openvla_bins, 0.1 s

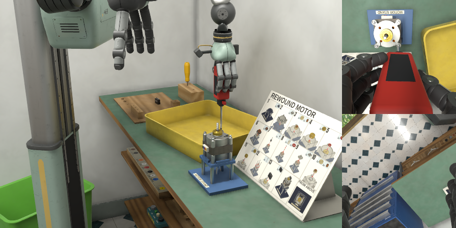R -80 -121 912, 3 94 33, 20 -33 92, 126, tips 0 -75 145, 23 74 147, 0 74 147, -23 74 147. L 165 -93 1499, 2 94 33, -26 -31 91, 35, tips 0 27 145, 23 -23 146, 0 -26 146, -23 -23 146. Base. Camera 1528, -3 -95 -32

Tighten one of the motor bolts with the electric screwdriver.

128 128 128 128 128 128 255 128 128 128 128 128 128 128 128 128 128 128 128 128 128 128 128 128 128 42 128 128 128 128 128 128 128 128 128 128 128 128 128 128 128
